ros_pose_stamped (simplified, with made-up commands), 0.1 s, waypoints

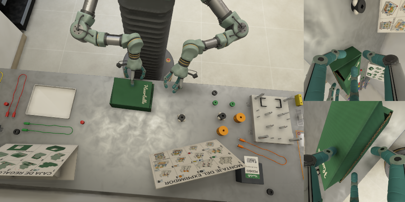R 504 -8 113, 49 2 -87, -87 -4 -49, 85, tips 0 -53 146, 44 24 147, -42 24 147. L 541 221 160, 63 -23 -74, 73 52 46, 44, tips 0 30 147, 26 -15 147, -26 -15 146. Base. Camera 950 150 1149, -30 -3 -95, -16 99 2
right_pose: {position: {x: 0.5044, y: -0.0077, z: 0.1127}, orientation: {x: -0.700, y: 0.668, z: -0.176, w: 0.183}}
right_gripper: {position: 0.0849}
right_thumb: {thumb_x: 0.0000, thumb_y: -0.0527, thumb_z: 0.1462}
right_index: {index_x: 0.0439, index_y: 0.0244, index_z: 0.1465}
right_middle: {middle_x: -0.0419, middle_y: 0.0241, middle_z: 0.1465}
left_pose: {position: {x: 0.5409, y: 0.2206, z: 0.1603}, orientation: {x: 0.487, y: 0.796, z: 0.071, w: 0.352}}
left_gripper: {position: 0.0437}
left_thumb: {thumb_x: 0.0000, thumb_y: 0.0300, thumb_z: 0.1466}
left_index: {index_x: 0.0258, index_y: -0.0150, index_z: 0.1468}
left_middle: {middle_x: -0.0257, middle_y: -0.0149, middle_z: 0.1463}
base: {forward: 0.0000, left: 0.0000, turn_left: 0.000}

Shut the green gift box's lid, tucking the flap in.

right_pose: {position: {x: 0.4945, y: -0.0093, z: 0.1027}, orientation: {x: -0.716, y: 0.683, z: -0.099, w: 0.104}}
right_gripper: {position: 0.0813}
right_thumb: {thumb_x: 0.0000, thumb_y: -0.0467, thumb_z: 0.1461}
right_index: {index_x: 0.0424, index_y: 0.0244, index_z: 0.1465}
right_middle: {middle_x: -0.0423, middle_y: 0.0239, middle_z: 0.1465}
left_pose: {position: {x: 0.5406, y: 0.2206, z: 0.1608}, orientation: {x: 0.486, y: 0.794, z: 0.076, w: 0.356}}
left_gripper: {position: 0.0432}
left_thumb: {thumb_x: 0.0000, thumb_y: 0.0296, thumb_z: 0.1466}
left_index: {index_x: 0.0253, index_y: -0.0146, index_z: 0.1468}
left_middle: {middle_x: -0.0252, middle_y: -0.0146, middle_z: 0.1463}
base: {forward: 0.0000, left: -0.0001, turn_left: 0.000}
